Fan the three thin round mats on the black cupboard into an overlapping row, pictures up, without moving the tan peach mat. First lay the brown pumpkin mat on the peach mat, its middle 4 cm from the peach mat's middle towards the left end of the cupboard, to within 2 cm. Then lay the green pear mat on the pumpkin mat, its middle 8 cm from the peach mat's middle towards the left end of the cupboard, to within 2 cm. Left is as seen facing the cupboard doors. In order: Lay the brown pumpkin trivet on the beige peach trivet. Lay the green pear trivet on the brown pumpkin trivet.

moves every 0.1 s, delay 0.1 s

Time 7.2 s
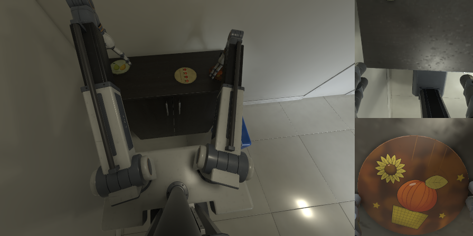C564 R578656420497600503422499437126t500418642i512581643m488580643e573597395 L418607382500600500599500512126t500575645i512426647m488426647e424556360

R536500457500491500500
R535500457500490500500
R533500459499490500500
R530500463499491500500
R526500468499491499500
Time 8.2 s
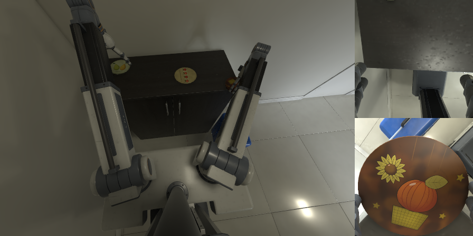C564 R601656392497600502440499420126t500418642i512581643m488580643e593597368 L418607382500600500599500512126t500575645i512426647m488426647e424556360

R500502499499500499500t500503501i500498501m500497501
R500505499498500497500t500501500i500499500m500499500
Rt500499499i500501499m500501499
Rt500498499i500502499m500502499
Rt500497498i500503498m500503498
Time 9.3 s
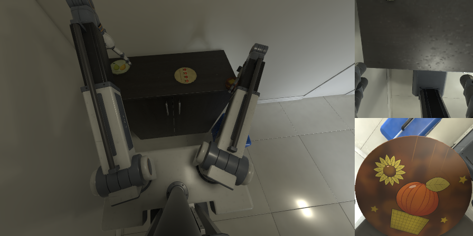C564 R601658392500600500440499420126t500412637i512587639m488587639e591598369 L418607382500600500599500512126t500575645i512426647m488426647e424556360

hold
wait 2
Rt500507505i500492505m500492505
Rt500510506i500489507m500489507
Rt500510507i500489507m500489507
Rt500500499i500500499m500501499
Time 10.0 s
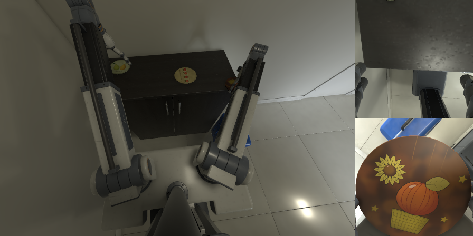C564 R601658392500600500440499420126t500417641i512582642m488582642e591598369 L418607382500600500599500512126t500575645i512426647m488426647e424556360

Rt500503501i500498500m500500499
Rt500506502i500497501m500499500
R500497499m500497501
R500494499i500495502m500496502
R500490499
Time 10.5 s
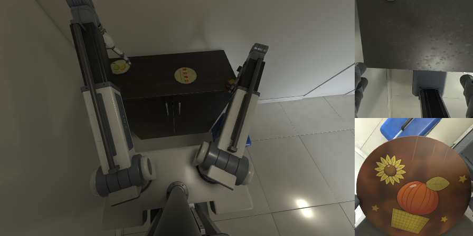C564 R601657392499600500440499420126t500417641i512583642m488582641e591598369 L418607382500600500599500512126t500575645i512426647m488426647e424556360

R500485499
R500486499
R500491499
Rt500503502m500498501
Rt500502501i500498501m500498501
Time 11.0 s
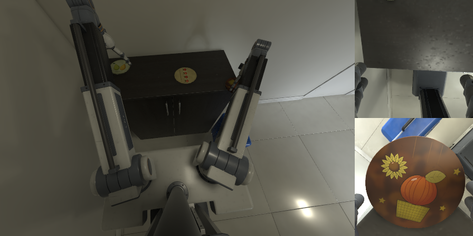C564 R601653392500600500440499420126t500421643i512578643m488579643e591594369 L418607382500600500599500512126t500575645i512426647m488426647e424556360

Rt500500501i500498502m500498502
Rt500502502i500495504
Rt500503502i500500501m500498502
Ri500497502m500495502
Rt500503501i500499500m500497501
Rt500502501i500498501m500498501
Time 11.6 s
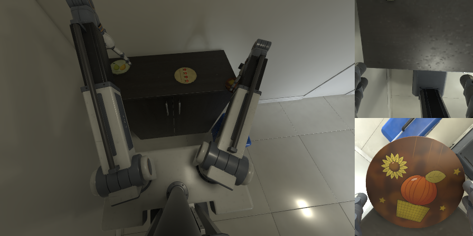C564 R601653392499600500440499420126t500425645i512575646m488575646e591594369 L418607382500600500599500512126t500575645i512426647m488426647e424556360

R500500497t500496498i500504498m500504498
R500501496t500488493i500511493m500511493
R500503497t500485490i500514491m500514491
R499505499t500489493
R499506499t500494496
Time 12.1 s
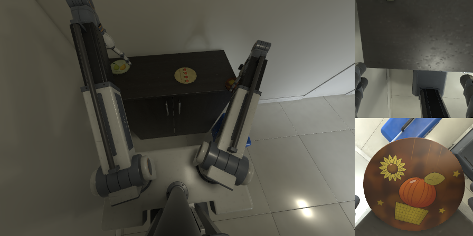C564 R601654391500600500440499420126t500414638i512585640m488585640e591595368 L418607382500600500599500512126t500575645i512426647m488426647e424556360

R499507499
R500506499
R500505499
R500503499
R500502499
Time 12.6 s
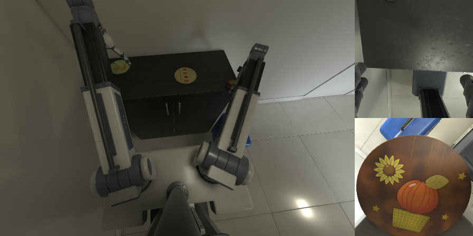C564 R601658391499600500440499420126t500410636i512589637m488589637e591598368 L418607382500600500599500512126t500575645i512426647m488426647e424556360

hold
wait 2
Rt500506504i500494504m500494504
Rt500512508i500488508m500488508
hold
Rt500510506i500489506m500489506
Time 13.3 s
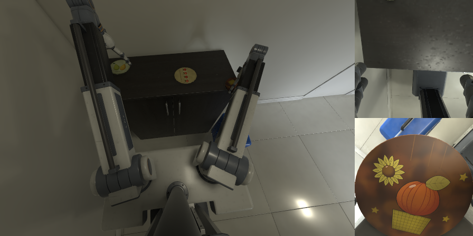C564 R601658391499600500440499420126t500415640i512584641m488584640e591599368 L418607382500600500599500512126t500575645i512426647m488426647e424556360

Rt500501500i500499500m500500499
Rt500504502i500497501m500499500
Rt500505502
Rt500508504i500494503m500495503
hold
Rt500507503
hold
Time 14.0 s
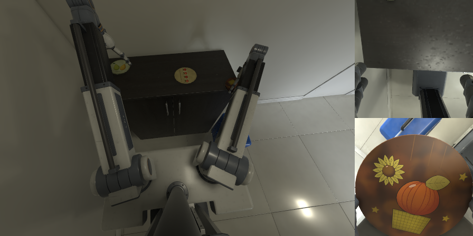C564 R601658391499600500440499420126t500417641i512583642m488582642e591598368 L418607382500600500599500512126t500575645i512426647m488426647e424556360

R500499499m500495502
R500496499
R500492499
R500486499500500500500
R500484499
R500488499
hold
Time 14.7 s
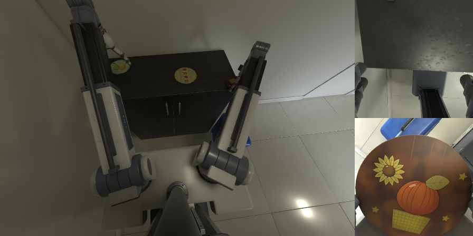C564 R601654391499600499440499420126t500417641i512583642m488582642e591595368 L418607382499600500599501512126t500575645i512426647m488426647e424556360

hold
R487491502500496500500
R473484505500493500500
R460484508500491500500
R454489510500491500500
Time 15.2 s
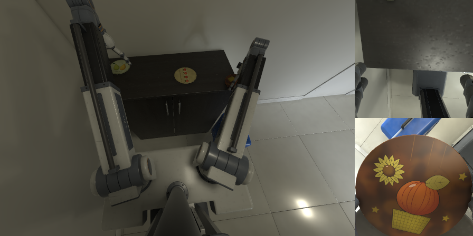C564 R596650392499600499444499417126t500417641i512583642m488582642e587592369 L417607382499600500599501512126t500575645i512426647m488426647e424556360

R449494512500490500500
R447496512500491500500
R446497512500491500500
R445498512500491501500
R445499512500491501500
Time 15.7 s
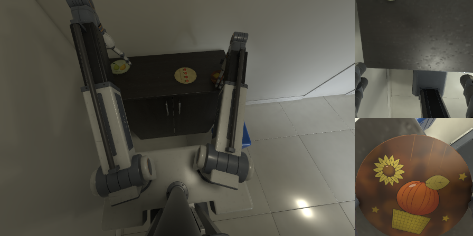C564 R571648398500600499458499409126t500417641i512583642m488582642e566590374 L418607382499600500599501512126t500575645i512426647m488426647e424556360

R446499512500491501500
R446498512500491500500
R446498513500491500500
R446498512500490501500
R446499512501490501500
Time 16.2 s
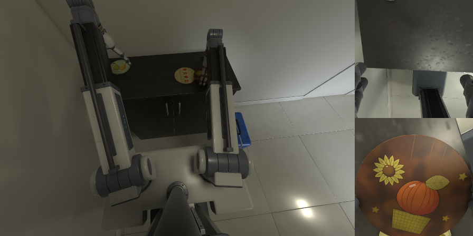C564 R543648405501600499473499404126t500417641i512583642m488582642e543590380 L418607382499600500599501512126t500575645i512426647m488426647e424556360

R446500512501491501500
R447501512500491500500
R451504511500491500500
R455509510500491501500
R465515507501491501500
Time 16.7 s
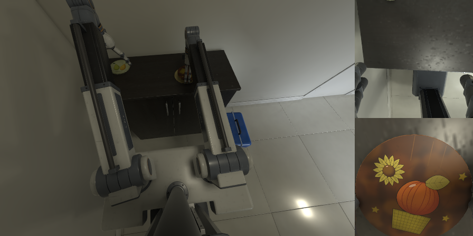C564 R516649411501600499490499401126t500417641i512583642m488582642e520590387 L418607382500600500599500512126t500575645i512426647m488426647e425556360

R475517505501491501500
R487511502500494500500
hold
hold
hold
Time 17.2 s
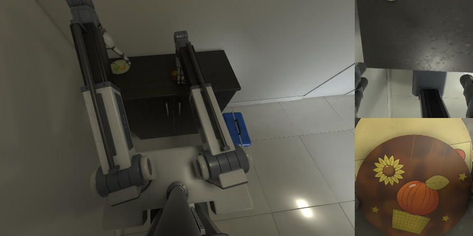C564 R504655414501600498502498400126t500417641i512583642m488582642e510596390 L418607382500600500599500512126t500575645i512426647m488426647e425556360

hold
hold
R501498499
hold
R501498499
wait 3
R500500498
R499501497
R498501497
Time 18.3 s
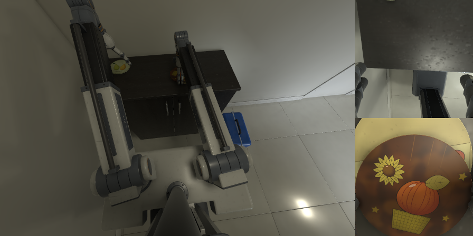C564 R505655414500600499501499400126t500417641i512583642m488582642e511596390 L418607382500600500599500512126t500575645i512426647m488426647e425556360

R499501498
R500502498
R500503498
R500503499
R500498499i500494503m500497502
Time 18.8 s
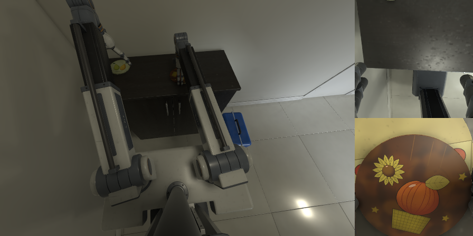C564 R504657413500600499501499400126t500417641i512582642m488582642e510597389 L418607382500600500599500512126t500575645i512426647m488426647e425556360

hold
hold
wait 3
Rt500505503i500496502m500497501
R500498499t500501501i500499501m500499501
Rt500499499i500501499m500501499
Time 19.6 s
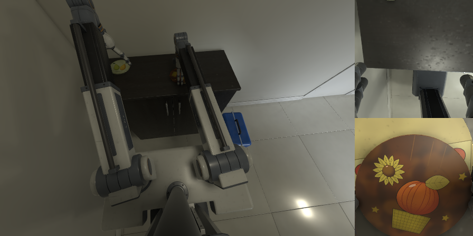C564 R504657413500600499501499400126t500417641i512583642m488582642e510597389 L418607382500600500599500512126t500575645i512426647m488426647e425556360

R500497499t500498498i500502498m500502498
R501493499t500497497i500503497m500504497
R501487499t500495496i500505496m500506496
R501480499t500493495i500508494m500508494
R499474498i500506496
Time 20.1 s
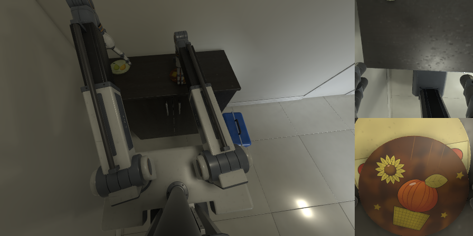C564 R504654413500600499501499400126t500413638i512586639m488586640e510595389 L418607382500600500599500512126t500575645i512426647m488426647e425556360

R493466492i500503498m500503497
R486461485
R478464476
R473472472
R481484479
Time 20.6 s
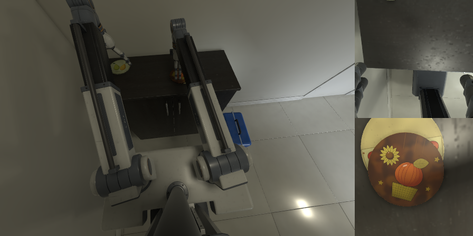C564 R499638408500600499501499400126t500408634i512591636m488591635e506582385 L418607382500600500599500512126t500575645i512426647m488426647e425556360

hold
hold
hold
R500499499
hold
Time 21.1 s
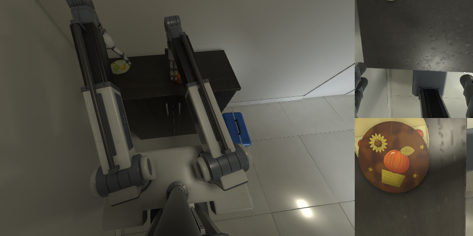C564 R494635403500600499501499400126t500408634i512591636m488591635e502579380 L418607382500600500599500512126t500575645i512426647m488426647e425556360

R499499499
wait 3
Lt500502499i500498499m500498499
Lt500509495i500491496m500491496
Lt500518488i500481489m500481489
Lt500523483i500476485m500476485
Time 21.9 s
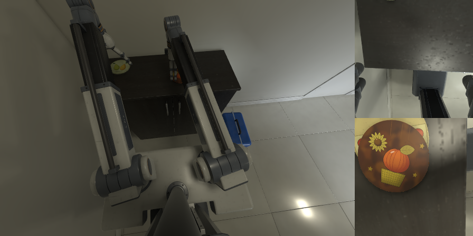C564 R494635403500600499501499400126t500408634i512591636m488591635e502579380 L418607382500600500599500512126t500581643i512421644m488421644e425556360

Lt500519485i500480486m500480486
Lt500510491
Lt500504496
hold
hold
R516499501500504500500 L495509511503501501500t500498501i500501500m500501500
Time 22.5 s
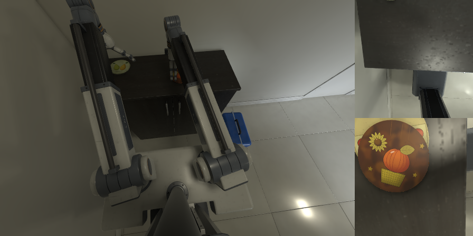C564 R494635403500600499501499400126t500408634i512591636m488591635e502579381 L418607382500600500599500512126t500602626i512398629m488398629e425556360

R532499503500507500500 L489520523506502501500t500495504i500504503m500504503
R545499506500509500500 L485529533507503501500t500498501i500502501m500502501
R549498507501509500500 L483532537508503501500
R553498507501509500500 L481534539508503501500t500502499
R554499507500509500500 L480534540508503502500
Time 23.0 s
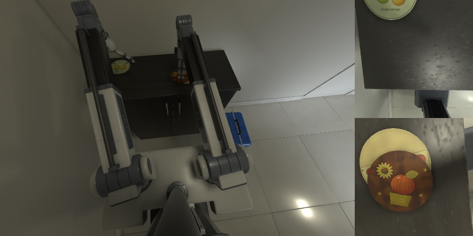C564 R509635406500600499490499400126t500408634i512591636m488591635e515579382 L412618395498600508600501509126t500599628i512400630m488400630e420565367

R552499507500509500500 L480535541508503502500
R549499506500508500500 L480535541508503501500
R542498505500508499500 L480535540509503501500
R534498504500508499500 L480534540509503501500
R520499502500506500500 L481533539508503501500
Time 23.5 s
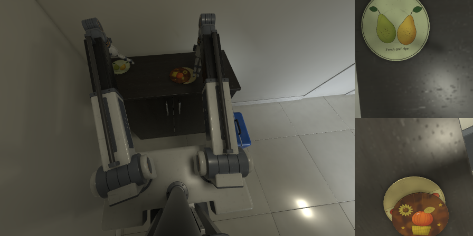C564 R535635410499600499475499403126t500408634i512591636m488591635e537579385 L402636416498598521600502503126t500601627i512401631m488401631e411582380

R508499500 L482532536508503501500
L484527531509503501500
L487521524508502501500
L493511513506501501500
hold
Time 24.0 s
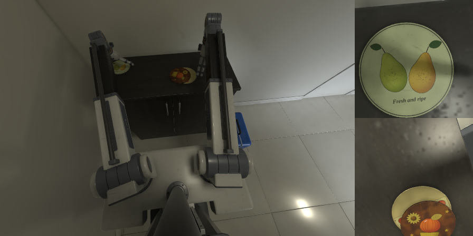C564 R540635410499600499470499405126t500408634i512591636m488591635e541579386 L393652434498594534600503499126t500601627i512401631m488401631e404596390

L500498499
hold
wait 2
L500497499
hold
L500497499
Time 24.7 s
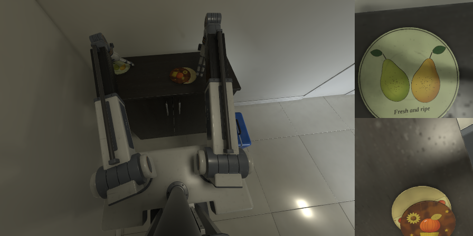C564 R540635410499600499470499405126t500408634i512591636m488591635e541579386 L392653435497593536600504498126t500601627i512401631m488401631e403598390

hold
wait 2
L500500499
L499502499
L499503499
L498503499
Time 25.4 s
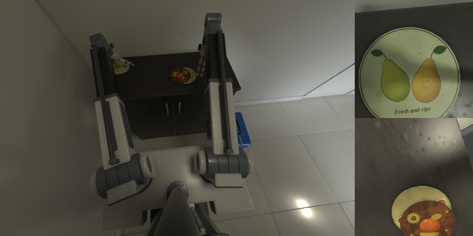C564 R540635410499600499470499405126t500408634i512591636m488591635e541579386 L392653435497593536600504498126t500601627i512401631m488401631e403598390

L498504499
L498504499
L499504499
L500504499
L501505499
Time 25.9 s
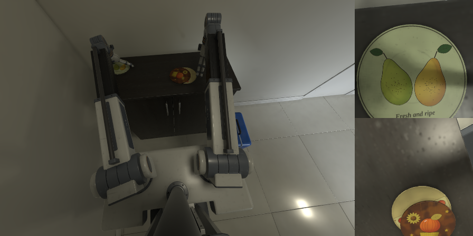C564 R540635410499600499470499405126t500408634i512591636m488591635e541579386 L391656435497593536600504498126t500601627i512401631m488401631e402600390

L501505499
L500504499
L500504499
L500498499t500499500
hold
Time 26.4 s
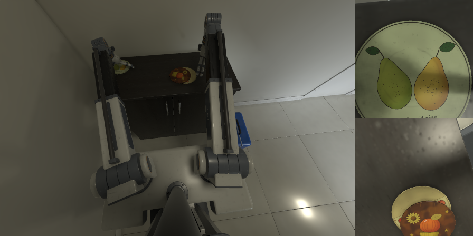C564 R540635410499600499470499405126t500408634i512591636m488591635e541579386 L391659435497593536600504498126t500601627i512401631m488400630e402603390

Lm500499499
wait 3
L500498499t500499502i500502501m500502501
L500496499t500490509i500511507m500511507
Lt500488510i500513508m500513508
L500496499t500486510i500512508m500512508
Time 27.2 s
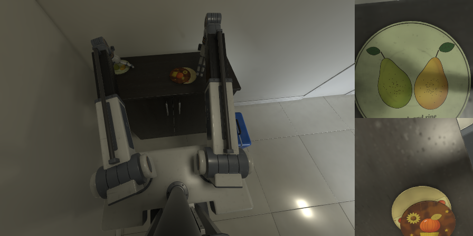C564 R540635410499600499470499405126t500408634i512591636m488591635e541579386 L391658435497593536600504498126t500598629i512404633m488404632e402602390

L500497499t500487509m500510507
L500497499t500494504i500505503m500506504
L500498499t500494504i500505503m500507504
L500498499t500494504
hold
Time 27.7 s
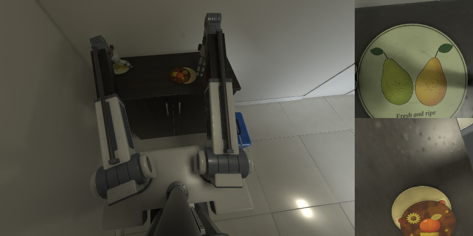C564 R540635411499600499470499405126t500408634i512591636m488591635e541579386 L391656435498593536600503498126t500588638i512417641m488414640e402600390

Lt500497501
Lt500495502i500503501m500505502
hold
L499500497i500502501
L497500485m500504502
L495500469
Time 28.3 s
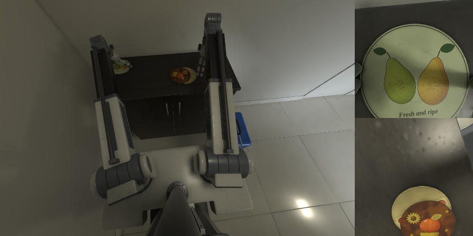C564 R540635411499600499470499405126t500408634i512591636m488591635e541579386 L391656435498593536600503498126t500584640i512422643m488418642e402600389

L494500456
L493500450
L492500450
L493500455
L495500471
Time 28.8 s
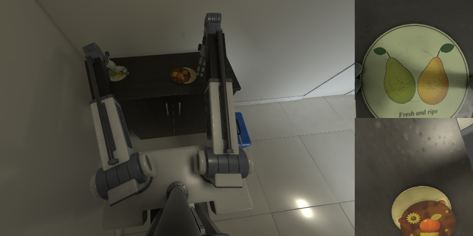C564 R540635410499600499470499405126t500408634i512591636m488591635e541579386 L388655415498593536600503499126t500584640i512422644m488418642e401600370

L498500487
hold
hold
L500500499498501500500
L500500499493501500500
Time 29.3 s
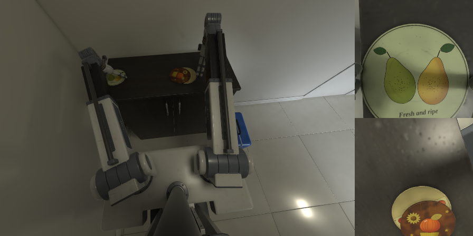C564 R540635411499600499470499405126t500408634i512591636m488591635e541579386 L387656408498593536600503499126t500584640i512422644m488419642e400600364

L500499500487501500500
L500499499483501500500
L499500497482500500500i500501501
L499500491482500500500i500503501
L498500484484501499500
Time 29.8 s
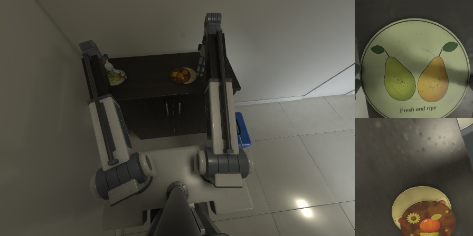C564 R540635411499600499470499405126t500408634i512591636m488591635e541579386 L387656408498599516600502497126t500584640i512420643m488419642e399597375

L495499469489508499500
L493500455495515500500i500506503m500501501
L492500444499519500500
L492500443500520500500
L491500444500520500500
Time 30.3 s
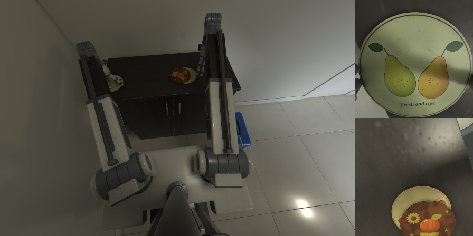C564 R540635410499600499470499405126t500408634i512591636m488591635e541579386 L385656391499600500598501480126t500584640i512419642m488419643e397597368

L492500447500519500500
L493500453499519499500
L494500462499519500500
L496499478500512500500t500497502i500507503m500500499
L499499491500505500500
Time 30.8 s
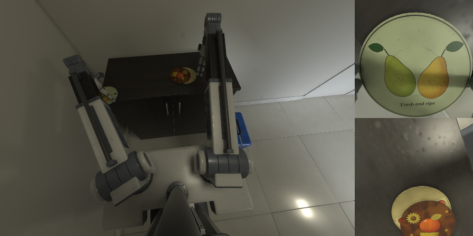C564 R540635411499600499470499405126t500408634i512591636m488591635e541579387 L381656366499600501585501448126t500584640i512419643m488420643e395597345

hold
Li500506503m500502502
L500500500t500498501i500504502m500502501
L501503501t500499500i500501500m500501500
L502506502t500501500i500499500m500499499
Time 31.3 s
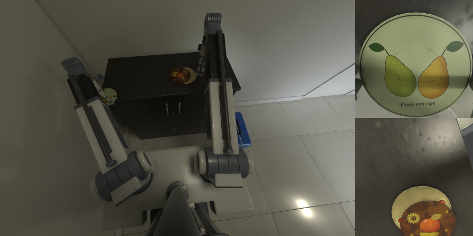C564 R540635411499600499470499405126t500408634i512591636m488591635e541579386 L380656364499600501583501444126t500585640i512419643m488420643e395597343

Lt500502499i500498499m500497498
Lt500503498i500497498m500496497
Lt500502498i500498498
Lm500498499
L500499499t500493504i500505503m500501501
Lt500487508i500511507m500508506
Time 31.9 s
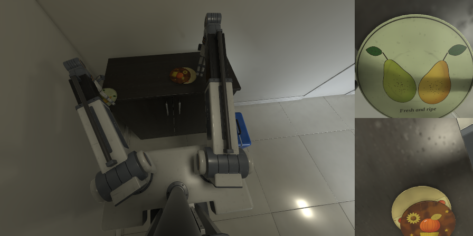C564 R540635411499600499470499405126t500408634i512591636m488591635e541579386 L381658365499600500583501444126t500589637i512415640m488416639e395599343

Li500511506m500509506
Lt500502499i500499499m500506504
Lt500496501i500504501m500500499
Lt500492504i500507503m500502500
L500499499t500491505
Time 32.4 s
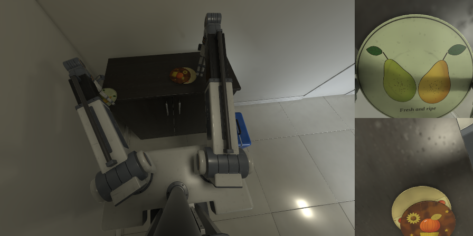C564 R540635411499600499470499405126t500408634i512591636m488591635e541579386 L381657365499600500583501444126t500586639i512417642m488418642e395599343

L500496499
L500493499
L500488499t500493503i500508503
L500484499i500508504
L501487499
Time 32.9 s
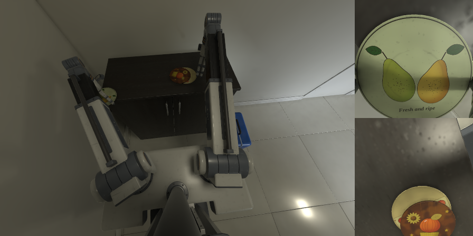C564 R540635411499600499470499405126t500408634i512591636m488591635e541579386 L381655365499600500583501444126t500584640i512417642m488418641e395597343

L501494499
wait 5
L500499499
hold
hold
hold
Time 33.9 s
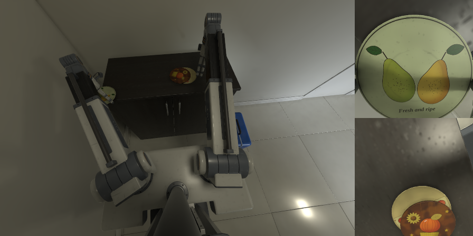C564 R540635411499600499470499405126t500408634i512591636m488591635e541579386 L381653365499600500583501444126t500584640i512417642m488418641e395595343

L512490503500504500500
L525483509500507500500
L538483515500509500500
L545488517500509500500
L549493519500510500500
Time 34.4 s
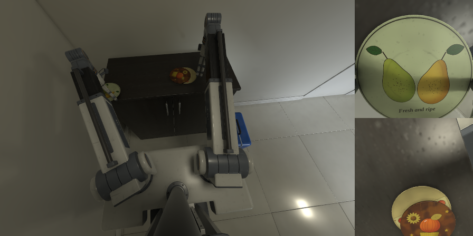C564 R540635411499600499470499405126t500408634i512591636m488591635e541579386 L392648369499600500577501437126t500584640i512417642m488418641e402591346

L551496520500510500500
L552498520500509499500
L552498520500509499500
L552498520500509499500
L553498521501509500500
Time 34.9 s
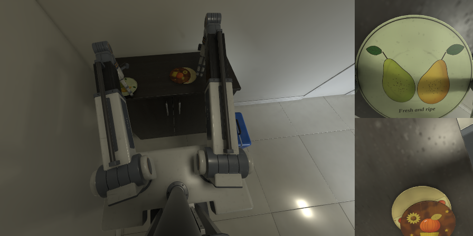C564 R540635411499600499470499405126t500408634i512591636m488591635e541579386 L418647380499600500565501424126t500584640i512417642m488418641e423590355

L553499520501509500500
L552499520500509499500
L551498520500509499500
L552498521500510499500
L552498520501510500500
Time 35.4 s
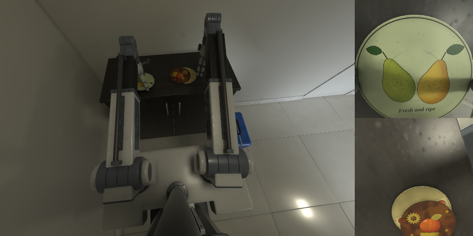C564 R540635411499600499470499405126t500408634i512591636m488591635e541579386 L444647391499600500553501415126t500584640i512417642m488418641e445590365

L552498520501509500500
L552498520501509499500
L552499521500509499500
L551500521500509500500
L550500520500509500500
